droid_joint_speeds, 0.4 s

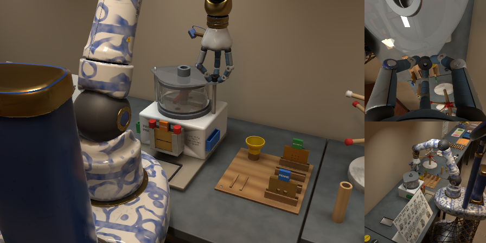R joints 13 20 -11 100 4 61 33, 475 -164 257, -1 0 -100, 53 -85 -1, 22, tips 0 -20 144, 18 9 144, -15 8 145. Torso joints 571. Base. Camera -509 -299 654, 85 21 -48, 23 -97 -2

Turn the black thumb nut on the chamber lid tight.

[-0.02, -0.01, -0.02, 0.02, 0.00, -0.02, 0.10, 0.95, 0.000, 0.000, 0.000, 0.000, 0.000, 0.000, 0.000, 0.000, 0.000, 0.000, 0.000, 0.000, 0.000]
